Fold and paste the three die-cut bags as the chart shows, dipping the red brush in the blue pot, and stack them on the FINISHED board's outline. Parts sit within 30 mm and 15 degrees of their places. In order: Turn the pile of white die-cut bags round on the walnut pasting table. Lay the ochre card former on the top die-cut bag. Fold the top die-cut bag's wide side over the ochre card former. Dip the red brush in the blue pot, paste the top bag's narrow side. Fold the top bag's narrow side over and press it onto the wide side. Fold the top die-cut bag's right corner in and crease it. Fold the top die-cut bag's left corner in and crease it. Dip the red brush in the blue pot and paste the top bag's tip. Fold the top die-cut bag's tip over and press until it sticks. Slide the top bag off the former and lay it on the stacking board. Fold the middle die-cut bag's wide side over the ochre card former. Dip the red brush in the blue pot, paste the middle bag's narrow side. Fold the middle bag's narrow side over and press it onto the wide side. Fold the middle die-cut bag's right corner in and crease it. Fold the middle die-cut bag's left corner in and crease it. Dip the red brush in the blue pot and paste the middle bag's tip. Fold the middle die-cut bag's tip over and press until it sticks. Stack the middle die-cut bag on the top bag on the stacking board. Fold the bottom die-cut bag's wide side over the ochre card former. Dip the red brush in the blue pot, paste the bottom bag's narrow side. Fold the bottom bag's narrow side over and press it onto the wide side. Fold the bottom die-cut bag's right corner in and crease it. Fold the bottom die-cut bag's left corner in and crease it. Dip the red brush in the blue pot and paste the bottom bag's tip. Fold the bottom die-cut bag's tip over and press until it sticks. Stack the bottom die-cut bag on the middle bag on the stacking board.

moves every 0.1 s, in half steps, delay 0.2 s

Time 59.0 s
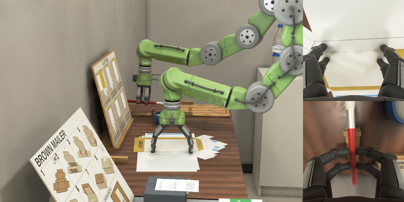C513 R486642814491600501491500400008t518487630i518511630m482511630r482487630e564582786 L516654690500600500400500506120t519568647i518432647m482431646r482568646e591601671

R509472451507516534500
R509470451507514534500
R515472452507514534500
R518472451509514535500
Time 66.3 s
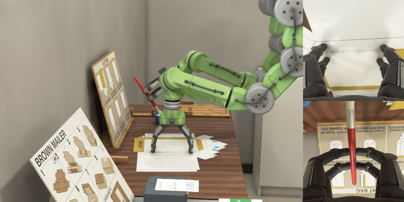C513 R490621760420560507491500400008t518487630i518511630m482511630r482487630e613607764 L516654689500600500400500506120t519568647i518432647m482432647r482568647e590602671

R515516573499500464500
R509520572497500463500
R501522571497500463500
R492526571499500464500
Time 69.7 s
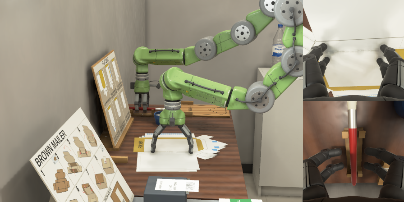C513 R485652815500600500492500400044t518470630i518530631m482530631r482470631e556576788 L516654690500600500400500506120t519568647i518432647m482432646r482568647e591601671

hold
R501494498
R501482498
R503466497
R510442492
R518428484
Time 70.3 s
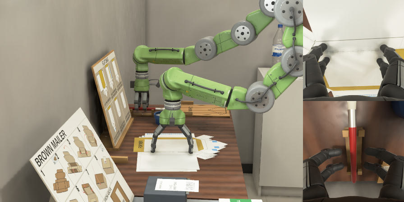C513 R484650815500600500492500400044t518470631i518530631m482530631r482470631e556576788 L516654690500600500400500506120t519568647i518432647m482432646r482568647e591601671

R540446461499504502500
R561472438497506503500
R572490427497508503500e574558459
R570492422498508504500e572552458
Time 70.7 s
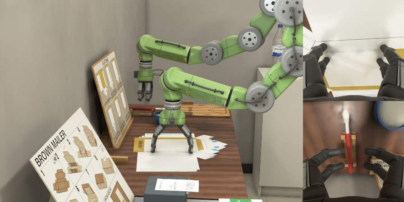C513 R490638809498600500490500401044t518470631i518530631m482530631r482470631e562580785 L516654690500600500400500507120t519568647i518432647m482432646r482568647e591601671

R561496418497506501500 Lm500505502
R550498413497506503500
R537502409497508503500
R527504402497508503500
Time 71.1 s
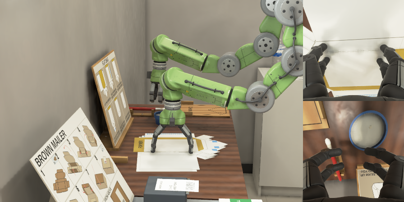C513 R504636793494600499485498401044t518470631i518530631m482530631r482470631e578591776 L516654690500600500400500507120t519568647i518432647m482432647r482568647e591601671

R514504397497508503500 Lr500497500
R506506395498508504500
R503506396498508504500
R505510397498506505500 Lr500497501
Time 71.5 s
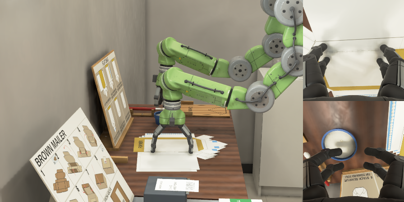C513 R508637772491600498479496402044t518470631i518530631m482530631r482470631e587594768 L516654690500600500400500507120t519568647i518432647m482432647r482568646e590601671

R507524407498506505500
R509542421498508505500
R514566436498508505500
R516576450498506505500
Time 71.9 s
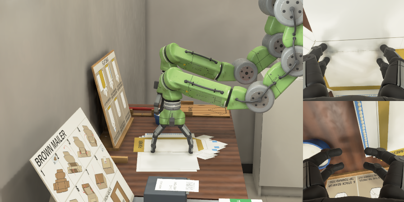C513 R509641751488599498474495404044t518470631i518530631m482530631r482470631e591596762 L516654690500600500400500507120t519568647i518432647m482432647r482568646e590601671

R512562473 Lm500505501
R505538489
R501520498 Lr500497502
R500512500
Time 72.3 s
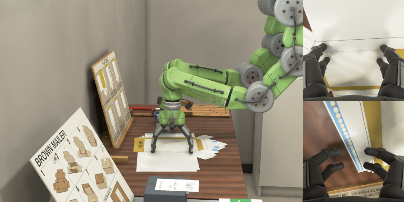C513 R511655742485599498470494405044t518470631i518530631m482530631r482470631e595600759 L516654690500600500400500507120t519568647i518432647m482432647r482568646e590601671

R502506501
hold
hold
R502500496
R501500492 Lr500498500
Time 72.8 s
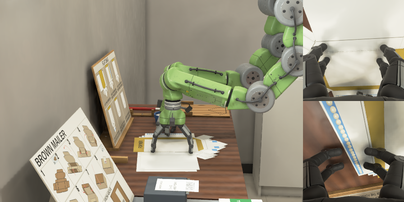C513 R511657742485599498471493405043t518470630i518530631m482530631r482470631e596600759 L516653690500600500400500507120t519568647i518432647m482432647r482568647e591601671

R503500488
R503500488497500501500
R502494495485500504500
R501486498475500506500
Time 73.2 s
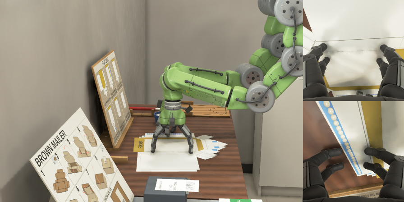C513 R511657741485599498470493405043t518470630i518530631m482530631r482470631e595600759 L516654690500600500400500507120t519568647i518432647m482432646r482568647e591601671

R502484501477500507500t500501500 L504504500
R501484498484500506500
R502486496491500505500t500502500
R501488494
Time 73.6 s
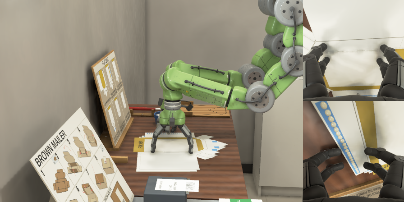C513 R511655740482597487471482406045t518469631i518530631m482530631r482470631e599601761 L516654689500600500400500507120t519568647i518432647m482432646r482568647e591601671

R500486489501502498500t500503499
R500480485503502497500 Lm500504502
R501478483504500500500t500503499
R502478481504500500500e491500491
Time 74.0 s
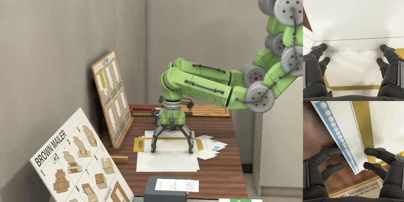C513 R511652739480596481471476407045t518469631i518530631m482530631r482470631e599601762 L516653689500600500400500507120t519568647i518432647m482433647r482568647e591601671

R501482478507500499500t500504499e487498490
R501484474508500497500t500504499e483494488 Lr500499501
R501488470506492496500t500504500e484492486 Lm500503501
R500490465505484498500e483494488
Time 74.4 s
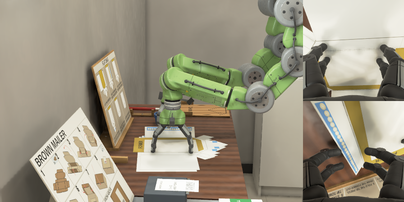C513 R511647736481597486471480406045t518469630i518530631m482530631r482470631e597600760 L516653689500600500400500507120t519568647i518432647m482433647r482567647e590601671

R502494466504480500500e488494488
R504498467504478500500t500499500e492496490 Lt499500499m500503500
R506508468503478499500t500498500e493500490 Lr500499500
R507516466500480500500e495502491
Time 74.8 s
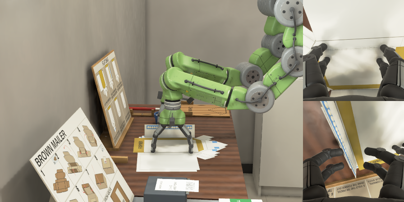C513 R511645729484598488480485403041t518473630i518530631m482530631r482470631e594599757 L516653689500600500400500507120t519568647i518432647m482433647r482568647e591601671

R507522470497480501500e498506495
R506526476496480500500 Lt500500501m500502501
R505526480493488501500
R502520481491496500500
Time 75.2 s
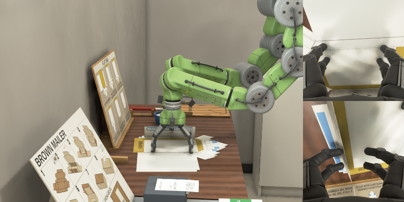C513 R512648722486598486496486401043t518471630i518530631m482530631r482470631e593599755 L516654689500600500400500507120t518568646i518432647m482432646r482568647e591602671

R503516488
R502514496 Lr500499500
Lt501500499
R500502500
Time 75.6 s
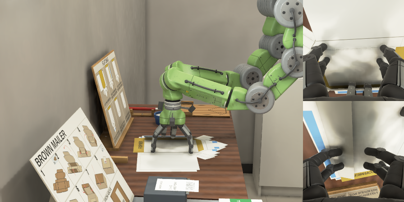C513 R513653718487597481501481402043t518471630i518530631m482530631r482470631e593600755 L516653689500600500400500507120t518568647i518432647m482432647r482568647e591602671

hold
hold
R531500505 L503508499
R557500510499500502500 L503512499
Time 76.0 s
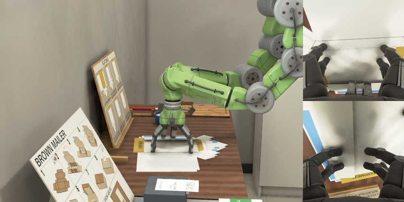C513 R512654718487597481501481402043t518471630i518530631m482530631r482470631e593600755 L516654689500600500400500506120t519568646i518432647m482432647r482568646e591602671

R569502512
R568500511499500502500 Lr500501500
R567502513 L505512498
R560502512t500499501
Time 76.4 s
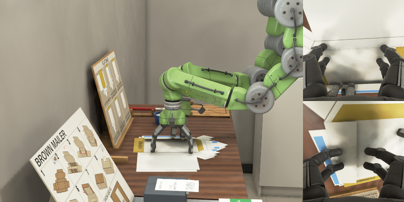C513 R524654720485597481501481402043t518471630i518530631m482530631r482470631e603602758 L516654689500600501400500506120t519568646i518432647m482432646r482567646e590602671

R539508507500500500500
R514514502
R503514499
R498512499 Lr500501501
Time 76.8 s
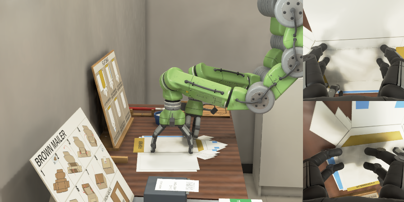C513 R534655722484597481501481402043t518470630i518530631m482530631r482470631e614604762 L516654689500600501400500507120t519568646i518432647m482432646r482568646e590602671

R479510497 Lm500503502
R457508498t500498503
R444508499
R441508500t500496504
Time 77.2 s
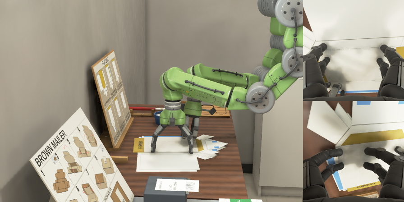C513 R531656722485597481501481402042t518472628i518530631m482530631r482470631e612604762 L516653689500600501400500506120t519568646i518432647m482433647r482568647e590602671

R442508498 L503514499
R442508498t500495505 Lm500501500r500500499
R441508500t500494505
R443508500
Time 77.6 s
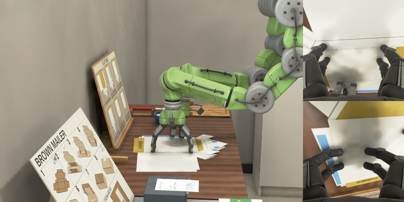C513 R519656721485597481501481402041t519472629i518530631m482530631r482470631e602602758 L516653689500600501400500506120t519568646i518432647m482433647r482568647e590602671

R443508500t500493505
R443510500 Lt499500501
R443510500t500493504
R443510500t500493504
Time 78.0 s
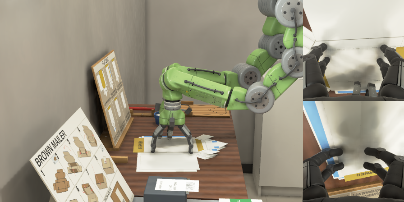C513 R508655721485597481501481402042t519471630i518530631m482530631r482470631e591600756 L516654689500600501400500506120t519568646i518432647m482432647r482568646e590602671

R441510500
R441510500
R443512500 Lt500499500
R447510500t499495504 Lm500501501
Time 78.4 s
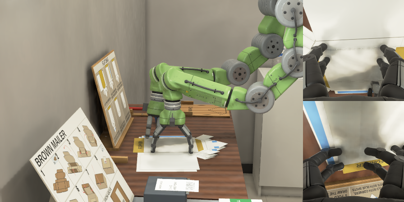C513 R496655721485597482501481402044t519470630i518530631m482530631r482470631e580595753 L516654689500600500400500506120t518568647i518432647m482432647r482568646e590602671

R467500500
R486492496499498502500
R499496469505498502500
R504504443507500503500t500499501
